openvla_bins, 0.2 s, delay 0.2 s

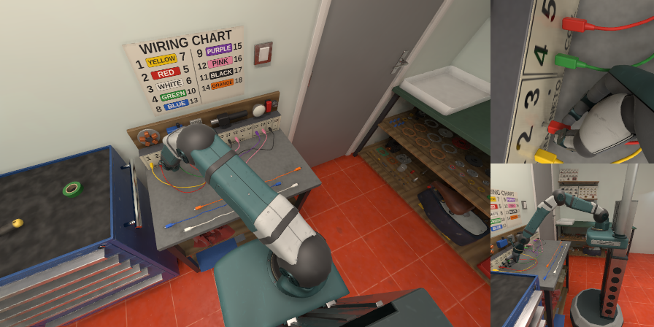R -410 6 970, -86 2 51, 49 34 80, 1, tips 16 36 124, 16 58 126, 6 45 63. Base. Camera 828, 0 -60 -80

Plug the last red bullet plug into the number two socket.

127 127 128 129 125 145 0 129 131 127 129 126 127 128 128 128 128 128 128
